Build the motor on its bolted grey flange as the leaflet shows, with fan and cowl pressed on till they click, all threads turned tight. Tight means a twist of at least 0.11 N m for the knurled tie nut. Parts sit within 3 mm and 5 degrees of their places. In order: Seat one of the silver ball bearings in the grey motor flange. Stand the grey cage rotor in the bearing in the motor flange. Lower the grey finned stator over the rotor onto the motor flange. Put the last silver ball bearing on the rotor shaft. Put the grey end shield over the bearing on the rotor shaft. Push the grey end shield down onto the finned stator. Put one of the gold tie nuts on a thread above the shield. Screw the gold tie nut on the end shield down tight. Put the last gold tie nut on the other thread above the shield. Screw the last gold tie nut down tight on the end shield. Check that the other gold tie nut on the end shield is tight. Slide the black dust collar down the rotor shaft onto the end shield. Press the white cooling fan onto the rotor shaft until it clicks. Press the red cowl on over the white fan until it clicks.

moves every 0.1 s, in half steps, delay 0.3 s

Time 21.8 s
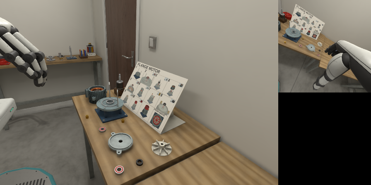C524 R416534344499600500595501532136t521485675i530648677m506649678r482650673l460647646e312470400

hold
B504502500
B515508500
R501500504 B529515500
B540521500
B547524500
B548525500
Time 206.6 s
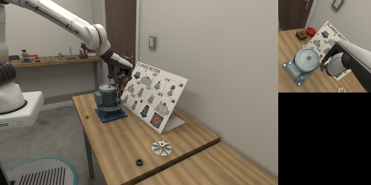C524 R473578446500600501566500575001t519550677i523580678m509563599r486558588l469558579e360474427

Rt490500500i509500500
Rt486505500i513496500
Rt487508500i512493500
Rt494509500i505492500
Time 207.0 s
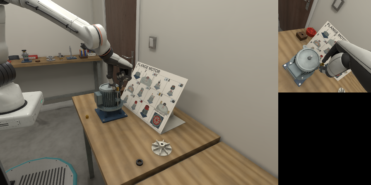C524 R473578446499600501566500575007t522545677i523584678m509563599r486558588l469558579e360473427

Rt503510499i499490498
Rt509511499i495488497
Rt511506499i495492497
hold
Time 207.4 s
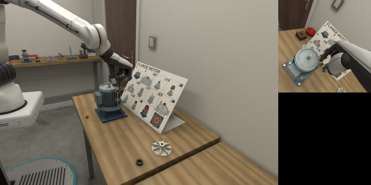C524 R473578446500600501566500575000t506552677i538580679m509563599r486558588l469558579e360474427

Ri496493497
Rt510505499i495493497
Rt511506498i494493497
Rt512506497i495492496
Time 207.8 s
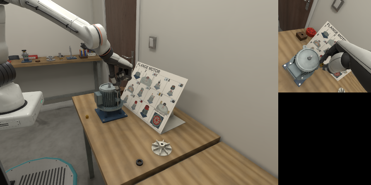C524 R473578446499600501566500575000t510555677i534576678m509563599r486558588l469558579e360473427

Rt512508497i495491496
Rt512509497i496491496
hold
Rt505499500i498501500
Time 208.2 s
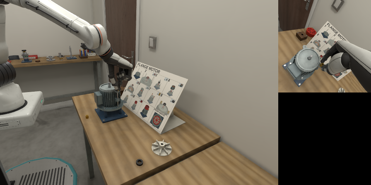C524 R473578446499600501566500575000t513552677i529579679m509563599r486558588l469558579e360474427

Rt503497500i499503500
Rt502495500i499505500
Rt499497500i501504500
Rt493499500i506501500
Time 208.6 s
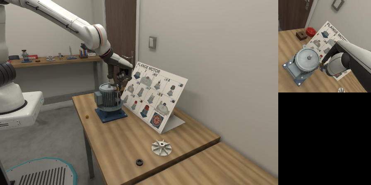C524 R473578446499600501566500575001t520550677i523580678m509563599r486558588l469558579e360474427

Rt487504500i512497500
Rt486507500i513493500
Rt491508500i508493500
Rt500509499i501492499
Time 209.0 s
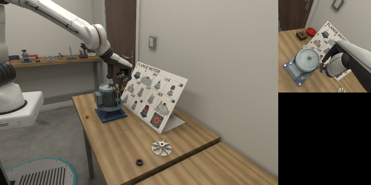C524 R473578446499600501566500575008t520545677i525585679m509563599r486558588l469558579e360474427

Rt507510499i496488497
Rt509510498i494487496
Rt509505500i496492498
Ri496493497
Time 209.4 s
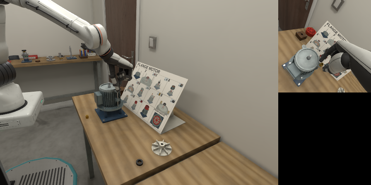C524 R473578446500600501566500575000t506552677i537580679m509563599r486558588l469558579e360474427

Rt510504499i496493497
Rt511504498i495493496
Rt512505498i495492497
Rt512506497i495492496
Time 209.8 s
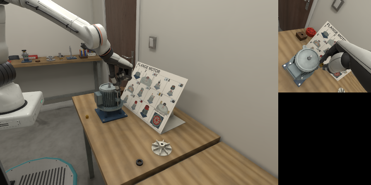C524 R473578446500600501566499575000t510556677i534576679m509563599r486558588l469558579e360473427

Rt512508497i496491496
Rt511509497i497490496
hold
Rt505498500i498502500
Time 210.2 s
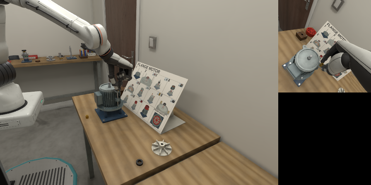C524 R473578446500600501566500575000t514552677i528579679m509563599r486558588l469558579e360474427

Rt504495500i499505500
Rt503495500
Rt496497500i504503500
Rt489501500i510499500
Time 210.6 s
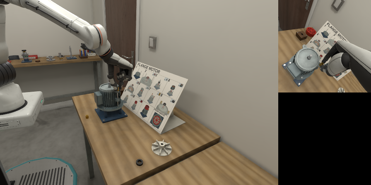C524 R473578445500600501566500575001t520550677i523581678m509563599r486558588l469558579e360474427

Rt485506500i513495500
Rt488508500i511493500
Rt496509500i504492500
Rt504510499i498490498
